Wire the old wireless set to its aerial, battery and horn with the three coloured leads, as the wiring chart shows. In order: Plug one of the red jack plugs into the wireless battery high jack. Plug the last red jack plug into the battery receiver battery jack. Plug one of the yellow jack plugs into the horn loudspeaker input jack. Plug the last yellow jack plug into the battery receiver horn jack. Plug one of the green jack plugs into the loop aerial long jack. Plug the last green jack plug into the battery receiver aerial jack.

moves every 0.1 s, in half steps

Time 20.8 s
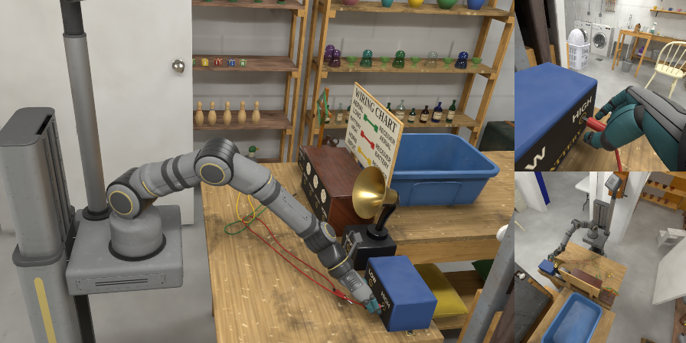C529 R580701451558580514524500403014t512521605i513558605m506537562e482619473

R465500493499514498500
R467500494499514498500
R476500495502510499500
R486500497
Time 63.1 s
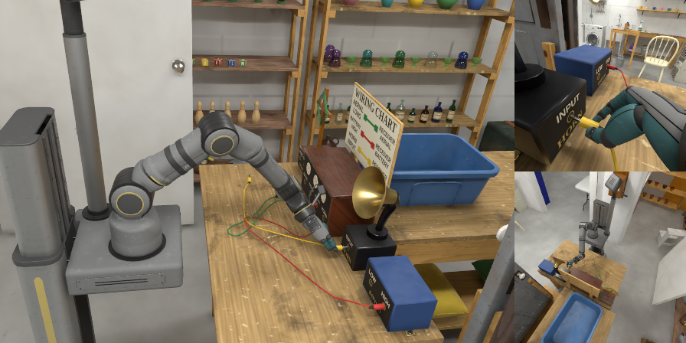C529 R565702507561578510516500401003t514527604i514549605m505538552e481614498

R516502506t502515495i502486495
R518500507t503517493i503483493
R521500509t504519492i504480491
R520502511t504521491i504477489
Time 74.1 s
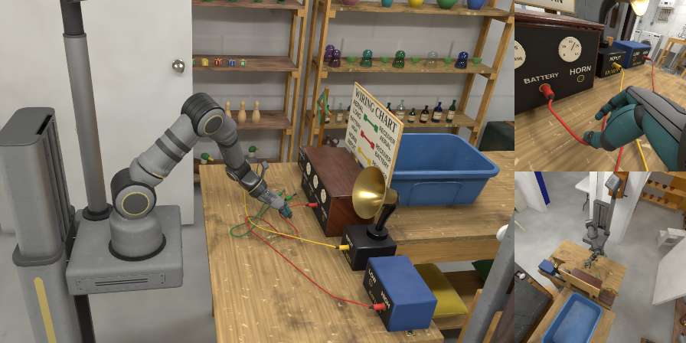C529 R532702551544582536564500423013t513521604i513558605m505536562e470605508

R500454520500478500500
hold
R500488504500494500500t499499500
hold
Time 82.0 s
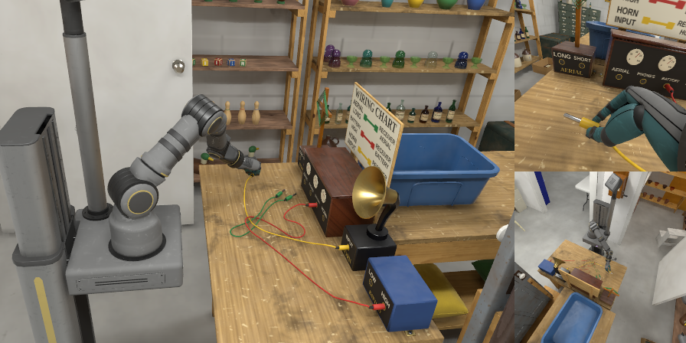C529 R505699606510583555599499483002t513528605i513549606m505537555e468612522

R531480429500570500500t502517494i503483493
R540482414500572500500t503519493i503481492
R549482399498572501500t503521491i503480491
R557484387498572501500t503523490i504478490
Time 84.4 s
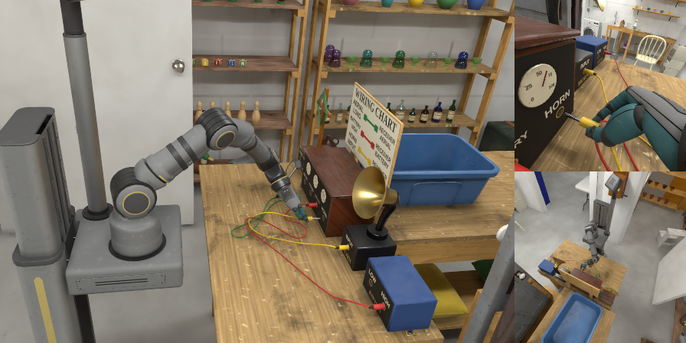C529 R547701542555583506512500401002t514528604i513549606m505537553e479618514

R513500501
R513500501
R516500502
R516498502
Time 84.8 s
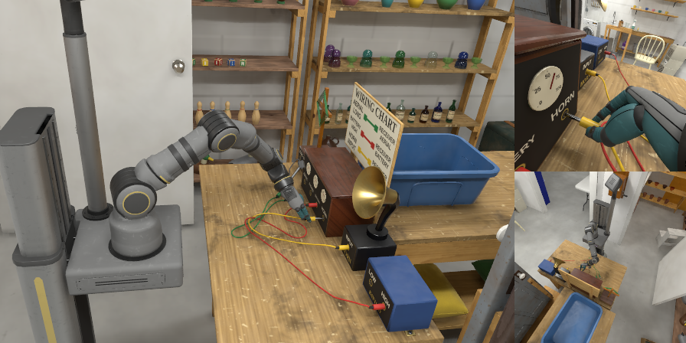C529 R549701542555583506511500401002t514528604i513549606m505537553e479619514

hold
hold
hold
hold
R504500500t502514496i502486495
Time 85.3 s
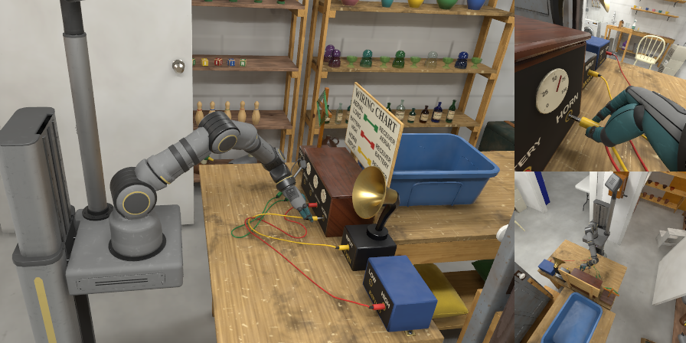C529 R551701543555583506511500401002t514528604i513549606m505537553e480620514

R510500502t502514495
R513502505
R516502506t502516495i503484494
R518502507t503518493i503481492
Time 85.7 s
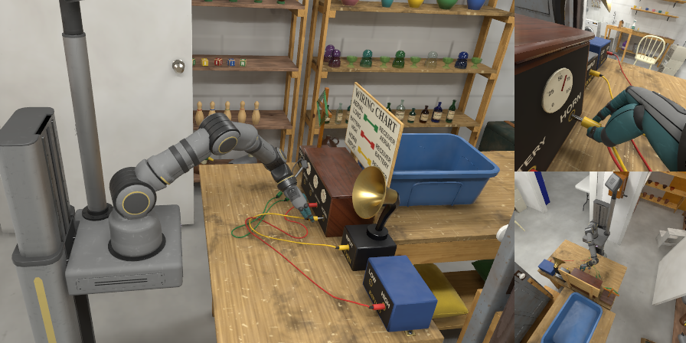C529 R552701543555583506511500401002t512529604i514550607m505537553e480621515

R521502509t504520492i504478490
R521504509t506522491i501474488
R518504512t506524489i497472485
R516506513t509526488i503470484
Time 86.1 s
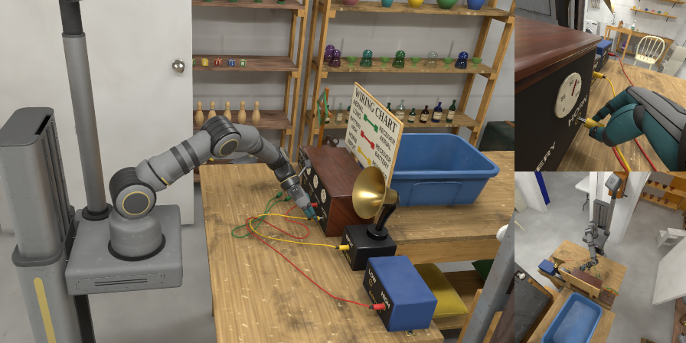C529 R554701544555583505510500400000t509532603i514551607m505537553e481623516

R517508515
R520508516t510524488
R522508517t506523489
R524510516
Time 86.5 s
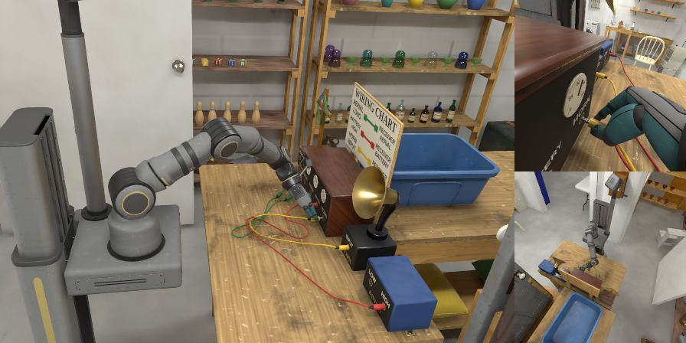C529 R556701545555583505510499400000t509535602i512554607m505537553e482625517

R525508513
R524508511
R521508509
R513506501
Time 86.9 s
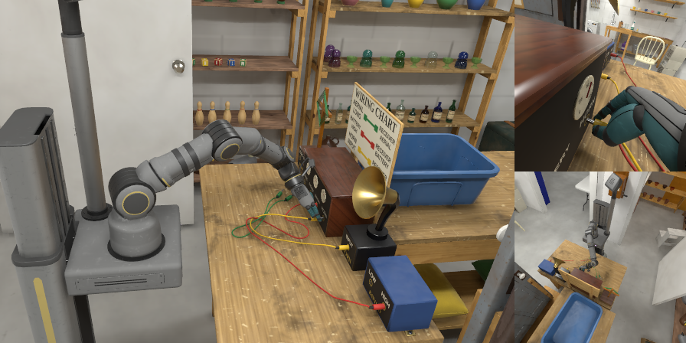C529 R557701545555583505510499400000t508535602i512554607m505537553e482627517

R502504495
R502504495
hold
hold
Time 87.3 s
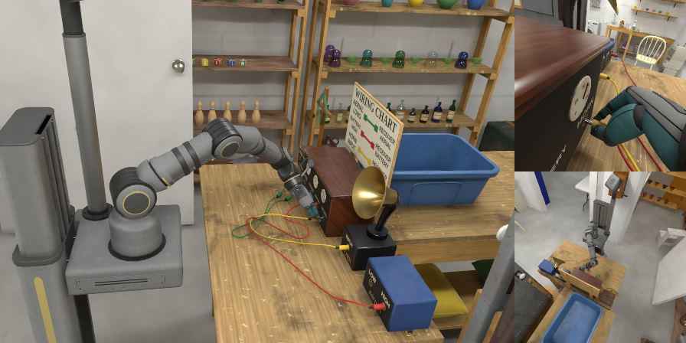C529 R557701544555583506510500401000t509534603i513553607m505537553e482625516

hold
Rt505517493i505474490
Rt501506498i501491498
Rt500499500i500501500
Ri500501500
Rt501498500i500501500
Rt501498500i500501500
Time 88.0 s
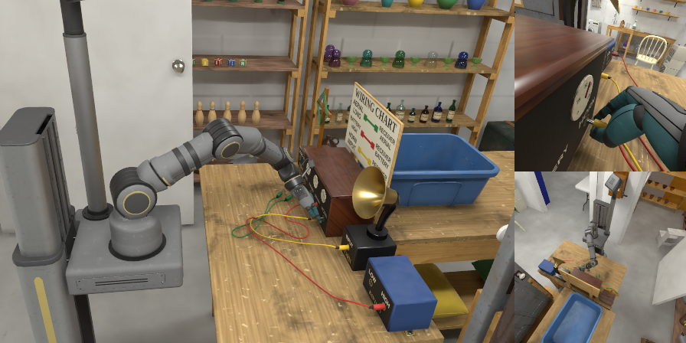C529 R558701545555583506511500401003t509531603i512555607m505537553e482625516

R501498497t501494500i500505498m500500501
Rt502490501i500505498m500498503
Rt502492501i500503498m500499506
Rt502495501i500500499
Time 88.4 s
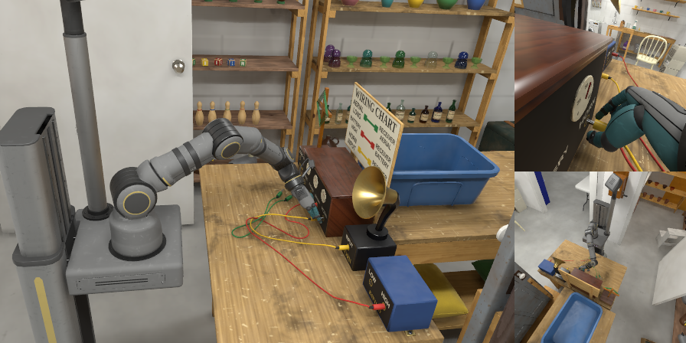C529 R558701544555583506511500401012t511523604i512559605m505536556e482625516

Rt502498501i500499500m500500505
Rm500500502
R499500498i500499500m500500502
R492500497m500500502
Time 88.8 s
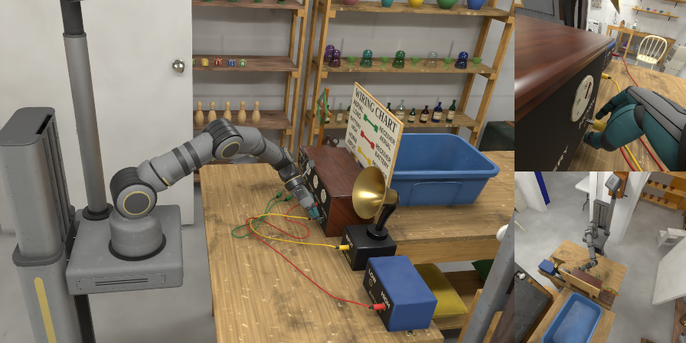C529 R558701544555583506511500401014t512521605i512559605m505536560e482625516

R482500493500496500500
R469498489500494500500
R462498488500494500500m500501501
R462498488500494500500
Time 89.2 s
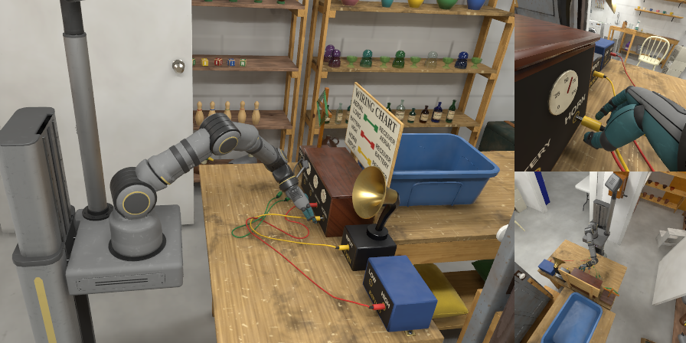C529 R553701543555583508514500401013t512521605i513558605m505536562e480621515

R468500490500494500500
R479500491
R490500496
hold
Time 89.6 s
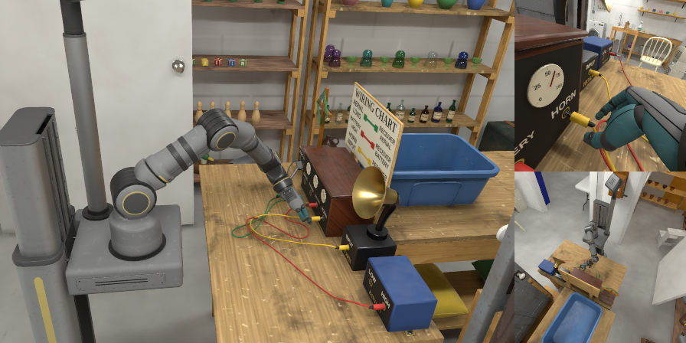C529 R549701542555583509516500401014t512521605i513558605m505536562e479618513

hold
Rt500503500i500498500
R500498500t500505500i500496500
Rt500505500
Rt500505500i500496500
Rt500505500i500496500
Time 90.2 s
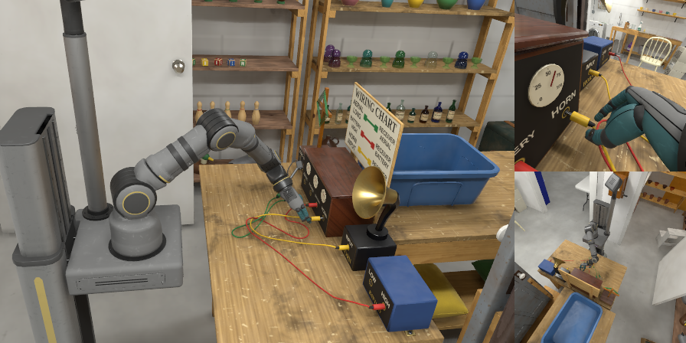C529 R549701542555583509516500401008t513526605i513555605m505537562e479618513

Rt500505500i500496500
Rt500505500i500496500
Rt500505500i500496500
Rt500506499i500495500
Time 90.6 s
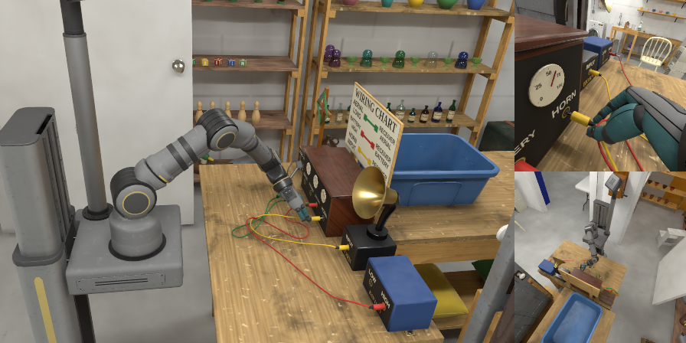C529 R549701542555583509516500401000t512530605i513550605m505537562e479618513

R504500498t500506499i500495500
R508500499t500507500i500500499
R513500501t500505499i500499499
R516500502t502513495i502486495m500500499
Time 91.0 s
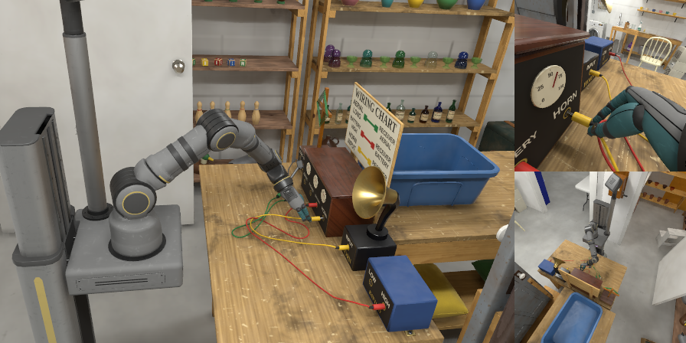C529 R550701543555583509516500401000t511533606i513550605m505537562e479618513

R516502502t504523489i505476490m500500497
R519500505t505529484i506470485
R523500508m500500497
R525500509t505528485m500500497
